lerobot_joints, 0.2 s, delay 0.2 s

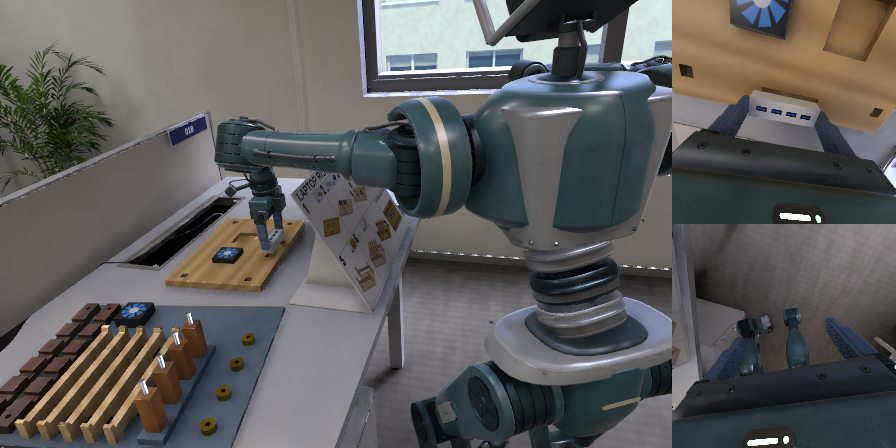R joints 90 43 -80 129 -83 98 -93, 327 -133 209, 0 0 -100, 0 -100 0, 110. L joints 96 57 -120 72 102 -68 75, 510 443 63, 0 0 -100, 89 -45 0, 89. Torso joints 344. Base. Camera -609 477 605, 89 -16 -43, -22 -97 -9
{"right_j1.pos": 90.3, "right_j2.pos": 43.4, "right_j3.pos": -79.8, "right_j4.pos": 129.5, "right_j5.pos": -83.3, "right_j6.pos": 97.9, "right_j7.pos": -93.4, "right_grip.pos": 100, "left_j1.pos": 96.4, "left_j2.pos": 57.1, "left_j3.pos": -119.8, "left_j4.pos": 71.8, "left_j5.pos": 101.8, "left_j6.pos": -68.1, "left_j7.pos": 74.9, "left_grip.pos": 81, "t1.pos": 344.1, "forward.pos": 0.0, "left.pos": 0.0, "turn_left.pos": 0.0}

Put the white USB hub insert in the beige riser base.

{"right_j1.pos": 90.2, "right_j2.pos": 43.4, "right_j3.pos": -79.8, "right_j4.pos": 129.5, "right_j5.pos": -83.2, "right_j6.pos": 97.9, "right_j7.pos": -93.5, "right_grip.pos": 100, "left_j1.pos": 95.9, "left_j2.pos": 55.9, "left_j3.pos": -119.3, "left_j4.pos": 70.4, "left_j5.pos": 102.1, "left_j6.pos": -68.1, "left_j7.pos": 74.7, "left_grip.pos": 72, "t1.pos": 344.1, "forward.pos": 0.2, "left.pos": -0.1, "turn_left.pos": 0.0}
